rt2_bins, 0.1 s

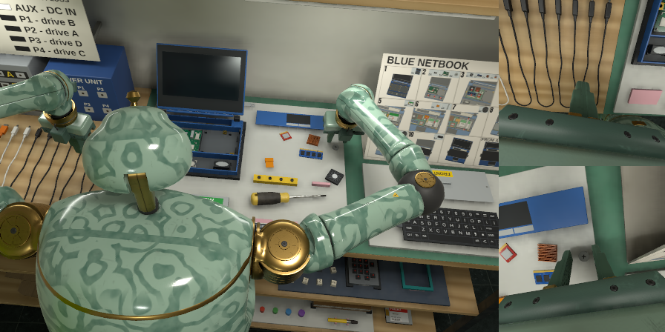R 582 -403 882, 26 1 -96, 6 -100 0, 34. L 405 269 968, 6 -1 -100, -17 -99 0, 0. Base. Camera -261 -186 1842, 60 2 -80, 8 -100 3

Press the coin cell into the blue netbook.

0 127 128 125 128 128 128 176 128 128 128 128 128 128 255 128 128 128
